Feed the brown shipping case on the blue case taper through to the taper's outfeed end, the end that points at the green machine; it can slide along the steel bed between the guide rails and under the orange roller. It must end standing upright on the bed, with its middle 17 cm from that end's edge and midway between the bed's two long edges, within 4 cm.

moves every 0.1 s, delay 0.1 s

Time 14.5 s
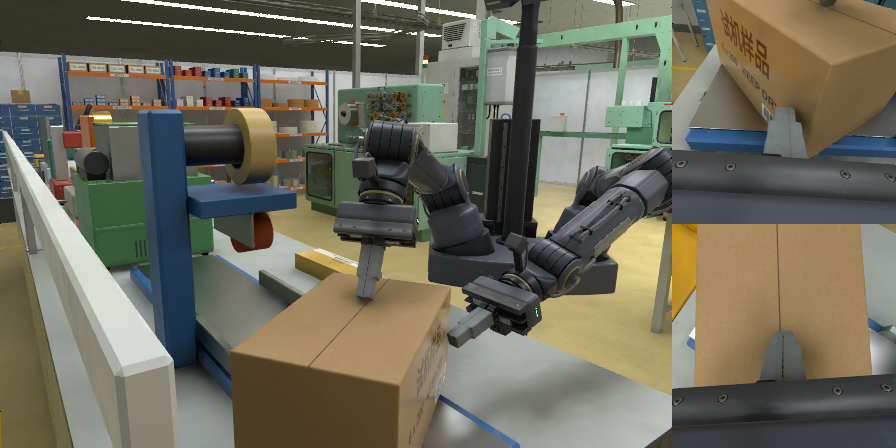C512 R508557408481585450406499534000e531512514 L541577417420533450447500585000e650525482

L480500529501505500500
R506517499 L477501531501506499500
L475502531501507498500
L474503531501507498500
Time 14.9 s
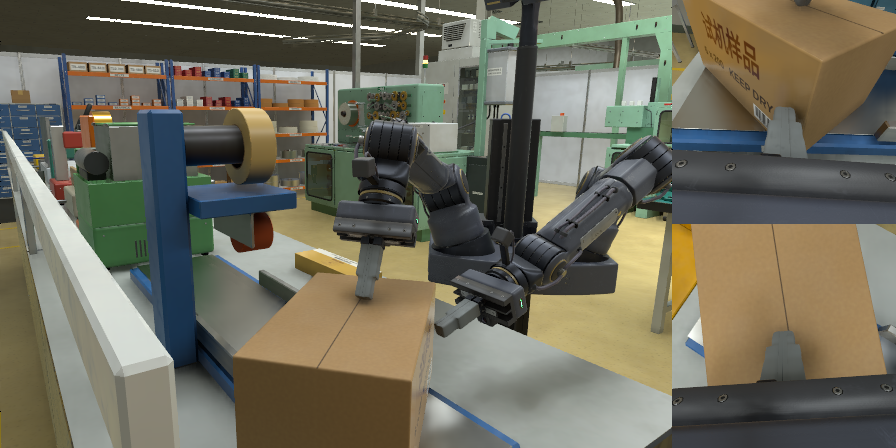C512 R508557408481585451406499534000e532512514 L537576424419534452449501586000e646520484

L472503529501507499500
L471503526502507499500
R508518498 L472503524502507498500
L470504523501507498500
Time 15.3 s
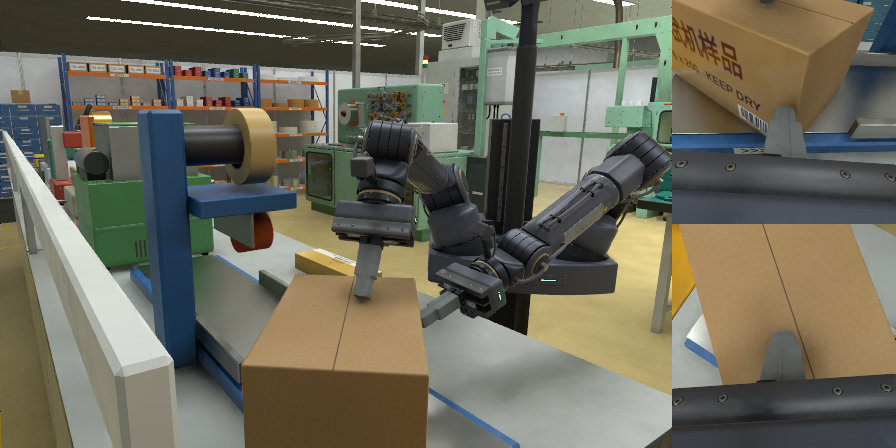C512 R508557408481585450406499534000e531512515 L531575432417535457454500589000e642518486

R507518498 L466506521501507498500
R498501500500500500500 L499500500500500500510
L501496495499499501505
R498501501
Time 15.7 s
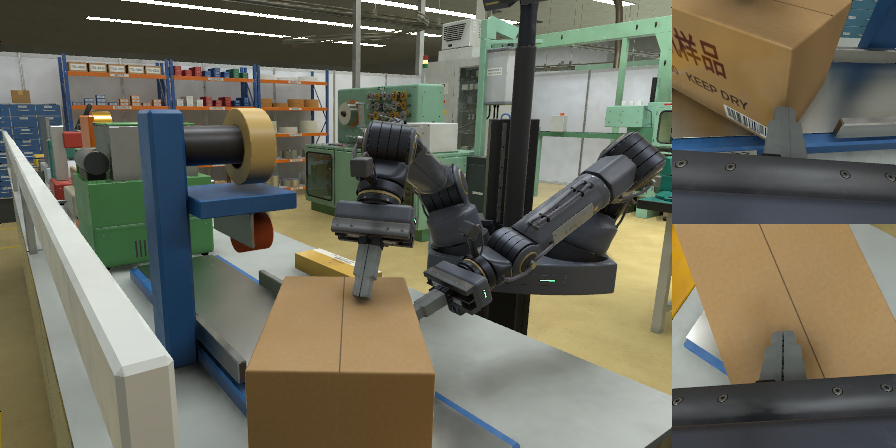C512 R507557408480584450406498535000e531512515 L527576435416535459456500590000e640519487

hold
hold
R502501501 L500499501
hold
